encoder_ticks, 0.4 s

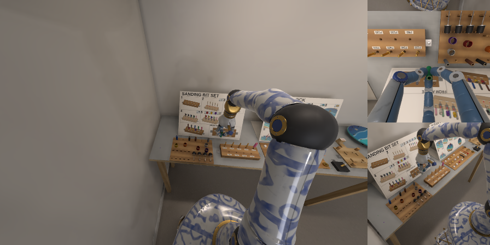R joints -5 27 14 95 -6 59 -55, 522 132 972, 0 2 -100, 24 97 2, 8, tips 0 -11 146, 11 6 146, -11 6 146. Torso joints 516. Base. Camera 15 180 1541, 64 25 -72, 36 -93 0
1992,2358,2207,3126,1976,2714,1419,8,0,-11,146,11,6,146,-11,6,146,516,0,0,2048

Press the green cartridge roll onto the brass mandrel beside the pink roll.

2130,2348,2182,3113,1985,2741,1253,0,0,-5,143,3,2,142,-3,2,141,516,0,0,2048
